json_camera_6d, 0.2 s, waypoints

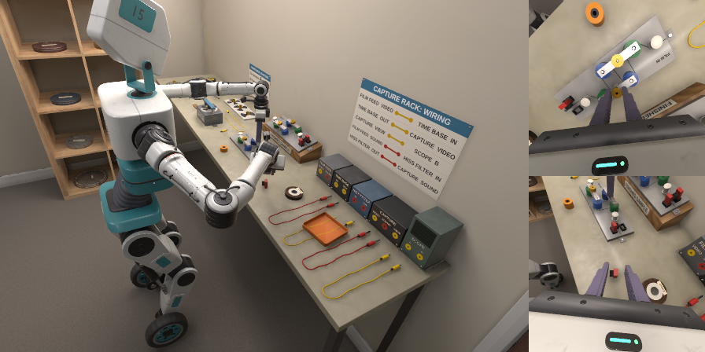R 10 -19 1298, -1 24 97, 100 9 -1, 37. L -30 -191 1576, -7 82 57, -2 -57 82, 24. Base. Camera 818, 7 -82 -57
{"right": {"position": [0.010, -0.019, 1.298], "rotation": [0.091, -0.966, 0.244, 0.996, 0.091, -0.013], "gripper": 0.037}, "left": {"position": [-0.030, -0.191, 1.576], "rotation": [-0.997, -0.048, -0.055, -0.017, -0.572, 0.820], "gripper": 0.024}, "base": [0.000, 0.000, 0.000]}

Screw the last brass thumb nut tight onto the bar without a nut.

{"right": {"position": [0.010, -0.020, 1.298], "rotation": [0.090, -0.968, 0.234, 0.996, 0.090, -0.011], "gripper": 0.037}, "left": {"position": [-0.031, -0.191, 1.577], "rotation": [-0.665, -0.464, 0.586, 0.743, -0.332, 0.581], "gripper": 0.000}, "base": [0.000, 0.000, 0.000]}
